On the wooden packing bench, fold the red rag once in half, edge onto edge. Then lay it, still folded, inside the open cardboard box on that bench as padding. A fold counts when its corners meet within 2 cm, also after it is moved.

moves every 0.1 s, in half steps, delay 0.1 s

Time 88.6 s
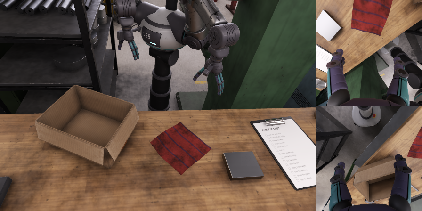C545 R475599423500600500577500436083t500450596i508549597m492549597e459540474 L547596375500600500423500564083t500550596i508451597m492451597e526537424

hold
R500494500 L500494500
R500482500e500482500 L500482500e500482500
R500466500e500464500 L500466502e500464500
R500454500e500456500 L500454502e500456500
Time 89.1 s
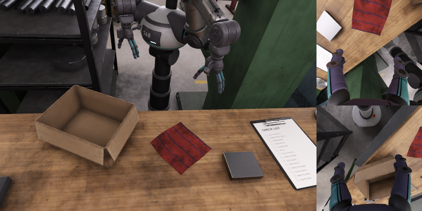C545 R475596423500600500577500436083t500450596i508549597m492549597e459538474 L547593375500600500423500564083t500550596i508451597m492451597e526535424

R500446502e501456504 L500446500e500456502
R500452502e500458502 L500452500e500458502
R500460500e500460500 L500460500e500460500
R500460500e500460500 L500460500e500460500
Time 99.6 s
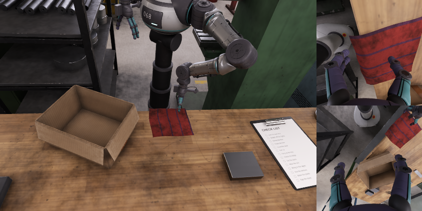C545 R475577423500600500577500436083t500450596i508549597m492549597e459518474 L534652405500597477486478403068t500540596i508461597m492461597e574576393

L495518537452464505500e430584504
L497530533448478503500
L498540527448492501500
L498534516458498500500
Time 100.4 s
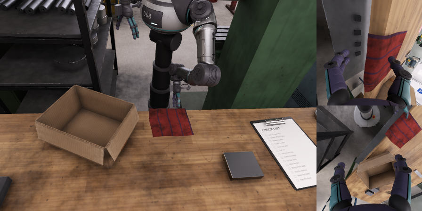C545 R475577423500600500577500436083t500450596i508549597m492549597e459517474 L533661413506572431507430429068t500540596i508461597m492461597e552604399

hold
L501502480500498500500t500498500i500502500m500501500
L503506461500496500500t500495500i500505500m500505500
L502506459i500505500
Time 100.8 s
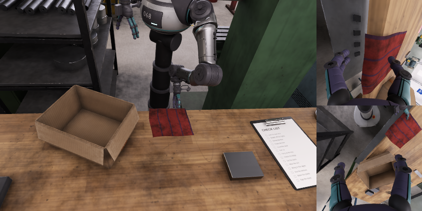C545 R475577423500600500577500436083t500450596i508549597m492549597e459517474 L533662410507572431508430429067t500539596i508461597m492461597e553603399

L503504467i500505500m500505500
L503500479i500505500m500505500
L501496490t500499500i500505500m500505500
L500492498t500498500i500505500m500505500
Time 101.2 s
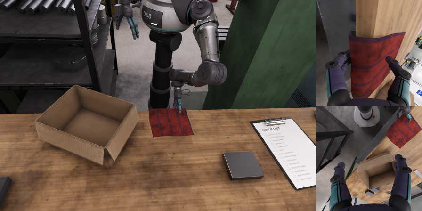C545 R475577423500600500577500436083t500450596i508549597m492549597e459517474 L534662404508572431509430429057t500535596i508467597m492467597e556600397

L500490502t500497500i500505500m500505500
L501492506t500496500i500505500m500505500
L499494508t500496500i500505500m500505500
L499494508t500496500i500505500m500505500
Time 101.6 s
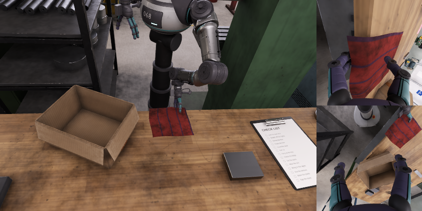C545 R475577423500600500577500436083t500450596i508549597m492549597e459517474 L534661405508572431509430429048t500532596i508473597m492473597e556599396

L499496508t500497500i500505500m500505500
L499496510t500497500i500505500m500505500
L499498510t500496500i500505500m500505500
L499498508t500495500i500505500m500505500
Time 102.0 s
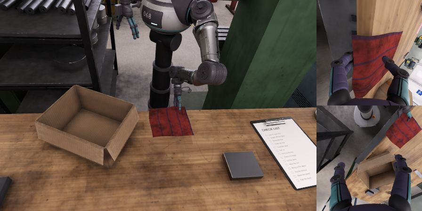C545 R475577423500600500577500436083t500450596i508549597m492549597e459517474 L533660407508572431509430429039t500528596i508478597m492478597e556600397

L499498506t500495500i500505500m500505500
L499498506t500495500i500505500m500505500
L499500508t500495500i500505500m500505500
Lt500494500i500505500m500505500
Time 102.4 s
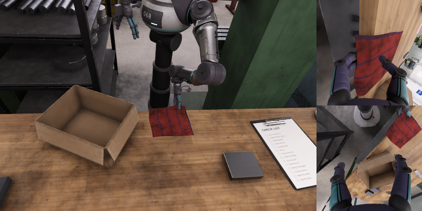C545 R475577423500600500577500436083t500450596i508549597m492549597e459517474 L533660408508572431509430429027t500522596i508484597m492484597e555601397

L501500504t500494500i500505500m500505500
L501500506t500494500i500505500m500505500
L499502506t500494500i500505500m500505500
L499502504t500494500i500505500m500505500
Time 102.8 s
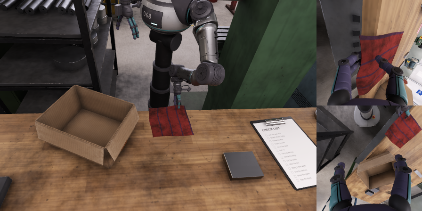C545 R475577423500600500577500436083t500450596i508549597m492549597e459517474 L533660409508572431509430429015t500516596i508490597m492489597e555601398

L501500504t500494500i500505500m500505500
L501500504t500494500i500505500m500505500
Lt500494500i500505500m500505500
Lt500494500i500505500m500505500
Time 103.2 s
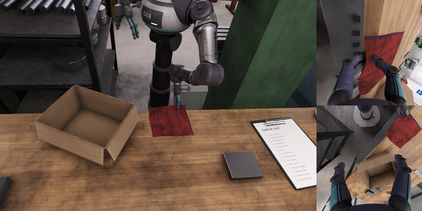C545 R475577423500600500577500436083t500450596i508549597m492549597e459517474 L533660410508572431509430429003t500509597i508495597m492495597e554602398

L500500502t500494500i500505500m500506500
Lt500492499i500506500m500507500
Lt500494498i500504499m500504499
Lt500489495i500508496m500508496
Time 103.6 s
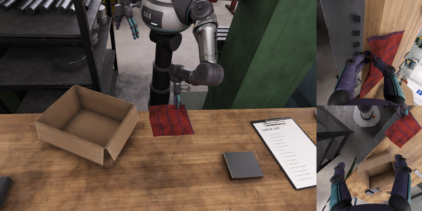C545 R475577423500600500577500436083t500450596i508549597m492549597e459517474 L533660410508572431509430429000t500508599i508497599m492497599e554602398

Lt500484492i500512494m500512494
Lt500482490i500513493m500513493
L500498500502498500500t500482491i500513494
L498492502510498501500
L499484504522496501500
L500482500531498502500
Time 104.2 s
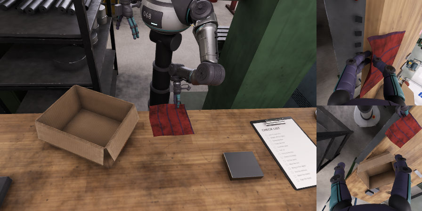C545 R475577423500600500577500436083t500450596i508549597m492549597e459517474 L533659411508576435510435425000t500507598i508498598m492498598e555601398

L501484492533500503500
L502486486535500505500
L504484483535500505500
L504484483535500505500
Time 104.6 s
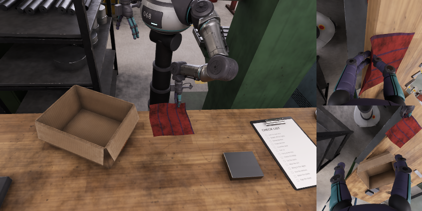C545 R475577423500600500577500436083t500450596i508549597m492549597e459517474 L533656409506590456512456411000t500507598i508498598m492498598e563591393

L503486481535500503500
L503486475535500503500
L504484471535500505500
L503484467533498505500
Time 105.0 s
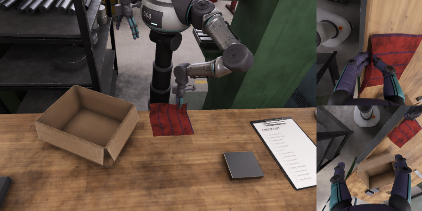C545 R475577423500600500577500436083t500450596i508549597m492549597e459517474 L534653405503598481513481403000t500507598i508498598m492499597e573580393

L503486465531500504500
L505486463527500502500
L506486459525500503500
L506486459523500503500
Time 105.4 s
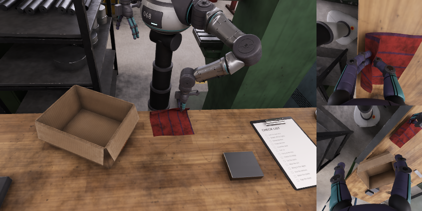C545 R475577423500600500577500436083t500450596i508549597m492549597e459517474 L535650397500600503514503401000t500508599i508499598m492499597e579574395

L505486461521500503500
L505488461516500502500
L505490461512502500500
L503492467508502501500
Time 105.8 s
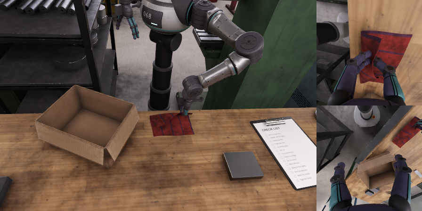C545 R475577423500600500577500436083t500450596i508549597m492549597e459517474 L536647388498599517514517402000t500508599i508499598m492499597e580572395

L503494477506500501500
hold
hold
L500500500
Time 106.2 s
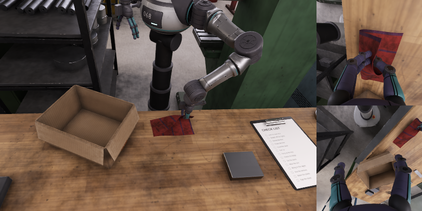C545 R475577423500600500577500436083t500450596i508549597m492549597e459517474 L537646384497598521513521403000t500508599i508499598m492499597e579572395

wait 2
L504510485510502501500
L510520470518504501500
L509524466521504503500
L506524471519504503500
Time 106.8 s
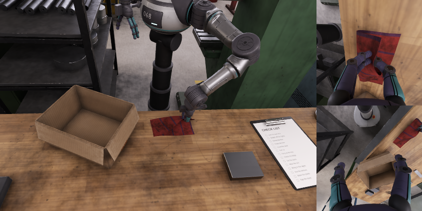C545 R475577423500600500577500436083t500450596i508549597m492549597e459517474 L538648381497596527512527405000t500508599i508499598m492499597e576573393

L505524479516502502500
L502524486516500502500
L501520490512500500500
L501514494508500501500
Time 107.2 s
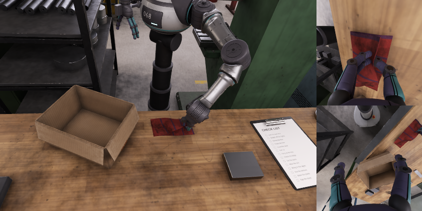C545 R475577423500600500577500436083t500450596i508549597m492549597e459517474 L539654376496591540510540409000t500508599i508499598m492499597e568578391

L501508496
hold
hold
hold
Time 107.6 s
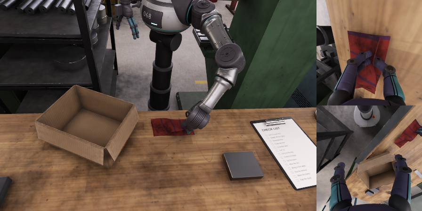C545 R475577423500600500577500436083t500450596i508549597m492549597e459517474 L539656375495590543510544411000t500508599i508499597m492499597e565580390

L500498498t500485492i500507496m500507497
L501496494t500501497i500491500m500491501
L502494488498500498500t500520498i500473500m500473501
L501492482494502499500t500526498i500468500m500468500
L501482482488506500500t500524499i500474499m500474499
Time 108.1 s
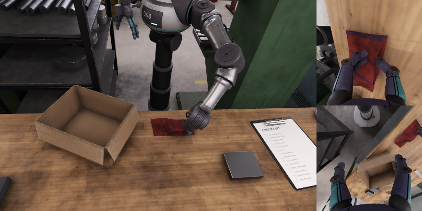C545 R475577423500600500577500436083t500450596i508549597m492549597e459517474 L539655373496591542510542410020t500517597i508486598m492486598e565580390

L500474486482510501500t500513498m500486498
L497470492478522501500
L494472501476534503500
L489482508481548507500
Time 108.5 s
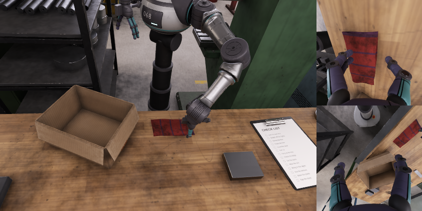C545 R475577423500600500577500436083t500450596i508549597m492549597e459517474 L539650370500596529497529404057t500535596i508467597m492467597e568575390

L485492510487558508500
L482498513489564508500
L482500515489566508500
L482500515491566509500
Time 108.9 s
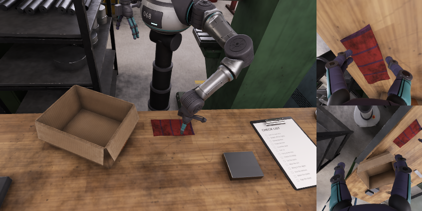C545 R475577423500600500577500436083t500450596i508549597m492549597e459517474 L536648372505598518455518413058t500535596i508466597m492466597e570573390

L482498515491566509500
L482498515491566509500e507504503
L484500514491566509500
L484500514491566509500
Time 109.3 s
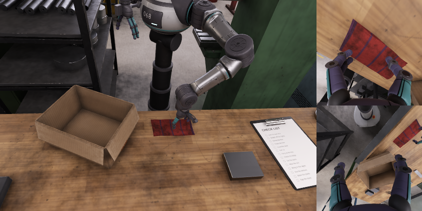C545 R475577423500600500577500436083t500450596i508549597m492549597e459518474 L532648375504600509417508445058t500535596i508466597m492466597e570573391

L484500512491564509500
L485500510491552507500
L489498508493536505500
L497498505496518503500
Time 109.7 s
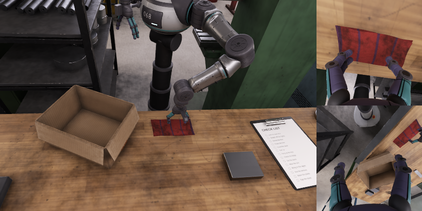C545 R475577423500600500577500436083t500450596i508549597m492549597e459518474 L528648377500600501401501485058t500535596i508466597m492466597e571573391

L500500502500506500500
hold
hold
L500522500500500500500
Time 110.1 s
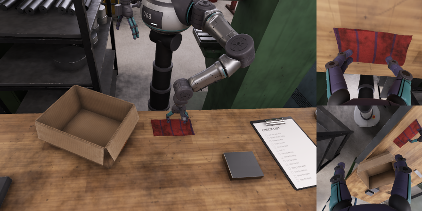C545 R475577423500600500577500436083t500450596i508549597m492549597e459518474 L528648378500600500401500490058t500535596i508466597m492466597e571572391

L502540498500502500500
L502538498
L500526500
L500518500
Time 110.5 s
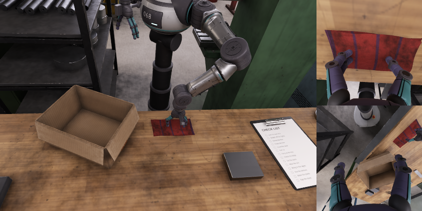C545 R475577423500600500577500436083t500450596i508549597m492549597e459518474 L528655377500600500400500491058t500535596i508466597m492466597e568575390

L500516500
L500512502
L500508500
L500504500
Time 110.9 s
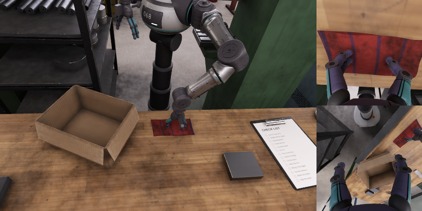C545 R475577423500600500577500436083t500450596i508549597m492549597e459518474 L528658378500600500400500491058t500535596i508466597m492466597e566577390

hold
hold
L498502512500476500500
L495502523500454500500t500500501
L494502529500444502500i500501501
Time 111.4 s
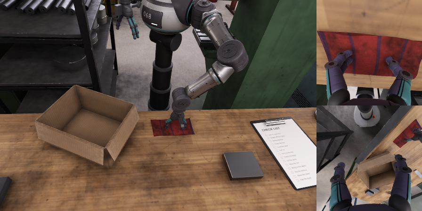C545 R475577423500600500577500436083t500450596i508549597m492549597e459518474 L528659378500600500401500484058t500535595i508466596m492466597e566577390

L492502529500442502500
L488502528500442500500
L485502524500442500500t500499500
L485502522500444500500
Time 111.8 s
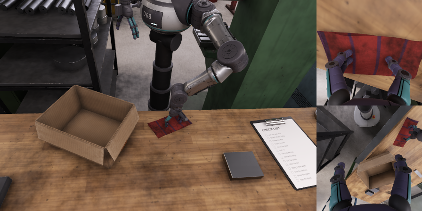C545 R475577423500600500577500436083t500450596i508549597m492549597e459518474 L526659384500600500416500445058t500535596i508466597m492466597e566578390

L483502523500444500500e496516503
L481502521500442502500e496516503
L480502517500442502500
L478502513500442500500
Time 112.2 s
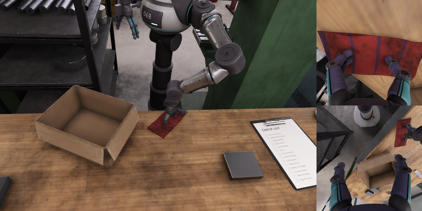C545 R475577423500600500577500436083t500450596i508549597m492549597e459518474 L522658388500600500446500416057t500534596i508466597m492466597e565580390

L475502512500442500500
L477502509500442500500
L477502505500446500500t500501500
L480502503498456500500
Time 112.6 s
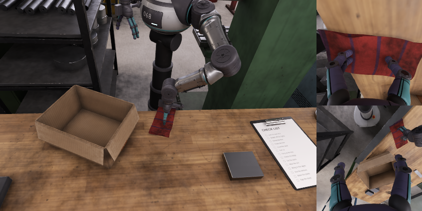C545 R475577423500600500577500436083t500450596i508549597m492549597e459518474 L517659391500600500485500401057t500534596i508466597m492466597e561582389

L486502502498468500500
L492502501500482502500
hold
hold
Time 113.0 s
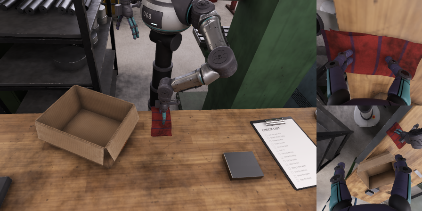C545 R475577423500600500577500436083t500450596i508549597m492549597e459518474 L514658391500600500509500400057t500535596i508466597m492466597e559583389

hold
L501488504498500500500t500503499i500498500m500498500
L504472512494500499500t500507499i500494500m500495500
L510466529486500498500t500509500i500491500m500492500
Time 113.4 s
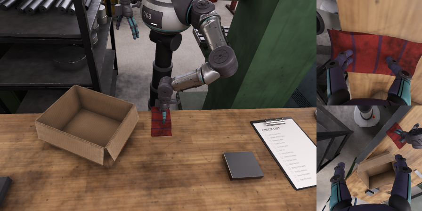C545 R475577423500600500577500436083t500450596i508549597m492549597e459518474 L514657392500600499510499400059t500536596i508466597m492465597e560582389

L515468548475500497500t500509500i500491499m500491500
L512480559463500495500
L505494564453500495500t500502500i500497500
L498512559447500497500e437564513
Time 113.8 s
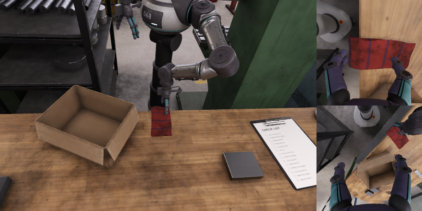C545 R475577423500600500577500436083t500450596i508549597m492549597e459518474 L517651402504597477509477403078t500546596i508456596m492456597e560582389

L497526549445500498500
L497534535447498497500
L497536521453498497500
L499530510465500497500
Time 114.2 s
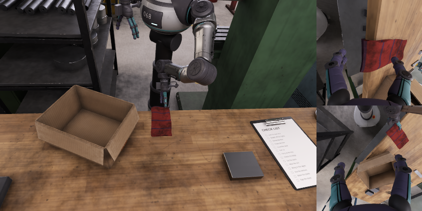C545 R475577423500600500577500436083t500450596i508549597m492549597e459518474 L516657411506581442508441419079t500545596i508455597m492455597e545597394

L501520504478500499500
L500512500490500499500
hold
hold
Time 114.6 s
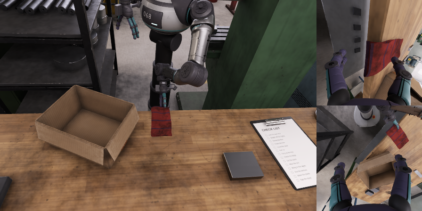C545 R475577423500600500577500436083t500450596i508549597m492549597e459518474 L516661411507572431508430429079t500545596i508455597m492455597e540604400

hold
L504504487t500495500i500503500m500504500
L508510475t500494500i500504500m500505500
L510510470i500504500m500505500
L508506471t500497500i500504500m500505500
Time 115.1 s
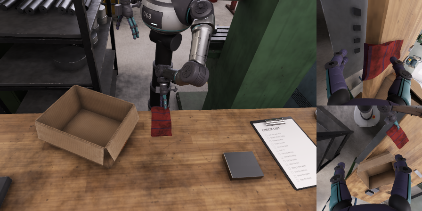C545 R475577423500600500577500436083t500450596i508549597m492549597e459518474 L517662409507572431507431428072t500542596i508458597m492458597e541603399

L504502471t500498500i500504500m500505500
L503500475t500498500i500504500m500505500
L500496486t500498500i500504500m500505500
L501494494t500497500i500504500m500505500
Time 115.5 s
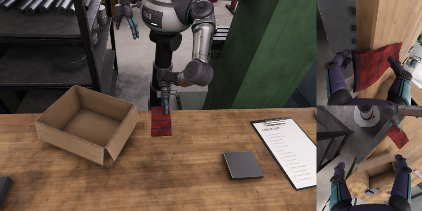C545 R475577423500600500577500436083t500450596i508549597m492549597e459518474 L518663403507572431507431428064t500538596i508462597m492464597e544600396

L500494500t500497500i500504500m500505500
L499494504t500497500i500504500m500505500
L499494506t500497500i500504500m500505500
L501492506t500497500i500504500m500505500
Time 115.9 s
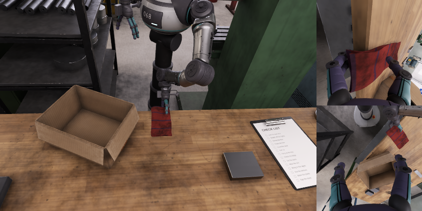C545 R475577423500600500577500436083t500450596i508549597m492549597e459518474 L518662402507572431507431428056t500535596i508467597m492470597e544600396

L501494504t500496500i500505500m500505500
L499496504t500496500m500505500
L499496506t500496500i500505500m500505500
L499496506t500497500i500505500m500505500
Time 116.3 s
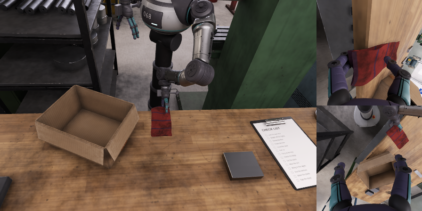C545 R475577423500600500577500436083t500450596i508549597m492549597e459518474 L518661403507572431507431428047t500531596i508472597m492475597e544600396

L499496506t500496500i500505500m500505500
L501496506t500496500i500505500m500505500
L501496506t500495500i500505500m500505500
L501496506t500495500i500505500m500505500
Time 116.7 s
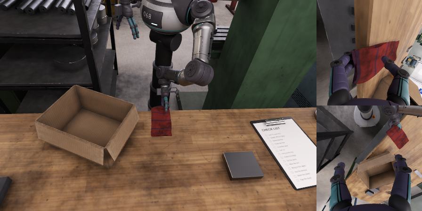C545 R475577423500600500577500436083t500450596i508549597m492549597e459518474 L518660404507572431507431428037t500527596i508477597m492480597e543600396

L499498506t500495500i500506500m500505500
L499498506t500495500i500506500m500505500
L499498508t500495500i500506500m500505500
L499498508t500495500i500506500m500505500
